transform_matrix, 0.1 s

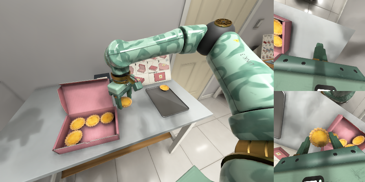R 473 -127 145, 1 -1 -100, -52 86 -2, 62. L 499 328 123, 0 0 -100, 9 100 0, 0. Base. Head -28 40. Camera 189 -40 453, 68 -36 -64, -47 -88 0
right matrix: -0.856 -0.516 0.007 0.473 -0.516 0.856 -0.014 -0.127 0.001 -0.016 -1.000 0.145; gripper: 0.062
left matrix: -0.996 0.089 -0.002 0.499 0.089 0.996 -0.004 0.328 0.002 -0.004 -1.000 0.123; gripper: 0.000
base: 0.000 0.000 0.000
head: -0.486 0.699

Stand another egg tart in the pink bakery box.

right matrix: -0.856 -0.517 0.007 0.471 -0.517 0.856 -0.006 -0.070 -0.003 -0.009 -1.000 0.138; gripper: 0.061
left matrix: -0.996 0.089 -0.002 0.499 0.089 0.996 -0.005 0.328 0.002 -0.005 -1.000 0.123
